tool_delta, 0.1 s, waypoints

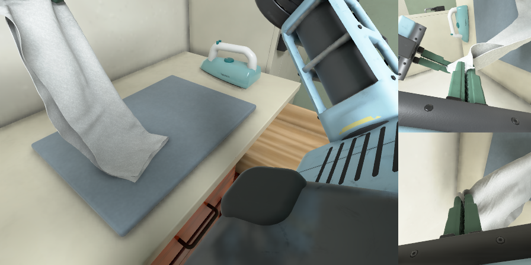R -250 47 439, -59 77 25, 75 64 -18, 3. L -287 45 332, 56 46 69, -54 83 -12, 3. Head -52 40. Camera 1300, 0 64 77, 100 0 0

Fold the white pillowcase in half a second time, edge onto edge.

R499500502500500499502 L500501500500500500503
